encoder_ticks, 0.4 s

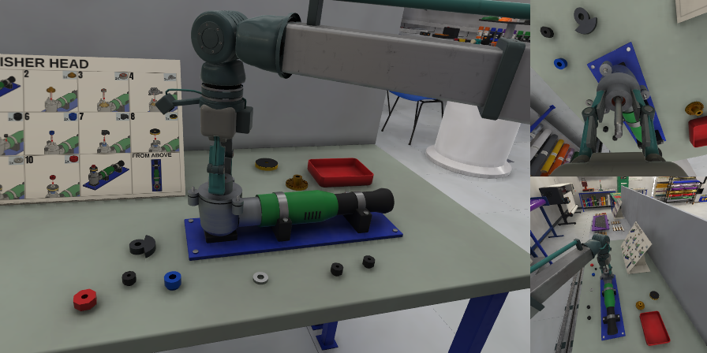R joints 38 91 223 223 0 -91 -16, 762 -562 120, 0 0 -100, -38 -93 0, 41. Torso joints 687. Base. Camera 846 -4 403, -25 -86 -44, -97 25 7
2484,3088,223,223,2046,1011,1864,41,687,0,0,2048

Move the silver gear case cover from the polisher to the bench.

2484,3126,224,224,2047,973,1864,37,687,0,0,2048
